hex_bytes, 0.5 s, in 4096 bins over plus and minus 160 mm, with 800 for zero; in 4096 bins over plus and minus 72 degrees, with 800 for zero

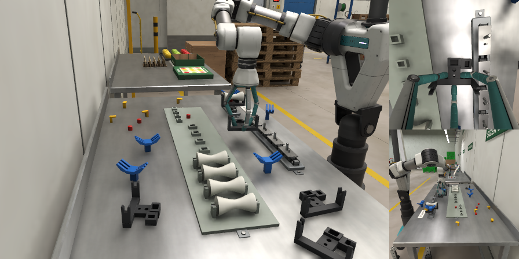R 172 385 1017, 0 100 -1, 91 0 -41, 32, tips 0 -23 199, 20 12 199, -17 10 199. Base. Camera 438, 1 37 93, 100 -2 0

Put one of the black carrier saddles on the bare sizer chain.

C7E9357907FD80A786E7C8008177FE7D67DA7EC82D7F07E8800800800
